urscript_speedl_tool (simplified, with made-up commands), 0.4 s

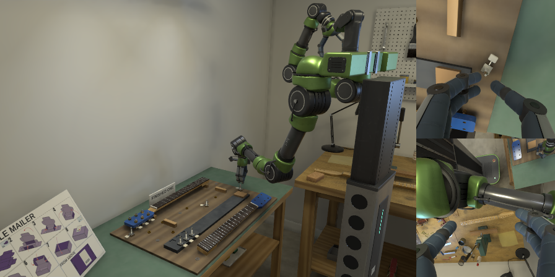R 625 26 1699, 10 98 -15, -72 17 67, 90, tips 0 -54 146, 12 53 147, -12 53 147. L 199 732 1739, -3 100 -6, 48 7 87, 14, tips 0 16 145, 12 -15 147, -12 -15 147. Base. Camera 1672, 0 27 96, 100 -1 0

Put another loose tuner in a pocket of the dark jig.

right: speedl(in_tool([0.000, 0.000, 0.000, 0.00, 0.00, 0.00]), a=5)
right: rq_move(73)
right: set_thumb([0.000, 0.000, 0.000])
right: set_index([0.000, 0.000, 0.000])
right: set_middle([0.000, 0.000, 0.000])
left: speedl(in_tool([0.005, -0.001, 0.029, 0.00, 0.00, 0.00]), a=5)
left: rq_move(227)
left: set_thumb([0.000, 0.000, 0.000])
left: set_index([0.000, 0.000, 0.000])
left: set_middle([0.000, 0.000, 0.000])
set_base([0.000, 0.000, 0.000])
